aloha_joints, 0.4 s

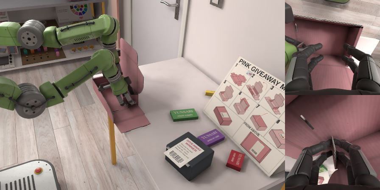R joints -12 6 28 75 141 102 95, 614 -119 763, 41 -5 -91, 41 90 14, 0, tips 18 -6 143, 18 6 145, -18 7 146, -18 -5 145. L joints -21 19 56 28 44 -128 -17, 578 9 829, 2 2 -100, -11 99 2, 53, tips 19 35 147, 18 -34 147, -18 -34 146, -18 34 146. Torso joints 631. Base. Camera 254 -938 1434, 37 73 -58, 89 -45 2
[-0.372, 0.329, 0.977, 0.483, 0.773, -2.232, -0.302, 0.42, 0.019, 0.035, 0.147, 0.018, -0.034, 0.147, -0.018, -0.034, 0.146, -0.018, 0.034, 0.146, -0.206, 0.096, 0.492, 1.301, 2.453, 1.787, 1.664, 0.00, 0.018, -0.006, 0.143, 0.018, 0.006, 0.145, -0.018, 0.007, 0.146, -0.018, -0.005, 0.145, 0.631, 0.000, 0.000, 0.000]

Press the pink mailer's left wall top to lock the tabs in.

[-0.369, 0.376, 0.781, 0.509, 0.693, -2.053, -0.522, 0.42, 0.019, 0.034, 0.147, 0.018, -0.035, 0.147, -0.018, -0.034, 0.146, -0.018, 0.034, 0.146, -0.206, 0.102, 0.468, 1.282, 2.469, 1.751, 1.686, 0.00, 0.019, 0.013, 0.133, 0.018, -0.026, 0.123, -0.018, -0.030, 0.121, -0.018, 0.028, 0.123, 0.630, 0.000, 0.000, 0.000]
